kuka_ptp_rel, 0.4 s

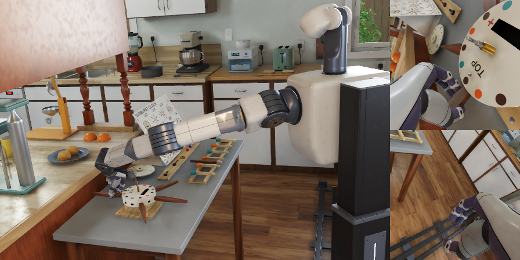R joints 66 69 -67 127 53 -75 58, 500 -270 1016, 0 0 -100, 100 0 0, 33, tips 15 23 125, 23 70 126, 6 71 126, -10 40 66, -21 39 60. L joints 42 78 -65 50 139 -43 -101, 492 704 857, 20 28 -94, -79 61 1, 20, tips 14 -29 124, 24 -64 125, 6 -64 125, -10 -43 56, -22 -42 51. Torso joints 730. Base. Camera -1110 835 1593, 91 -28 -30, -31 -95 -8

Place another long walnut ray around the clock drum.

R: GRIP(33.0)
L: PTP_REL {A1 -1.44, A2 1.62, A3 0.02, A4 3.29, A5 0.96, A6 1.23, A7 0.41}
L: GRIP(4.8)
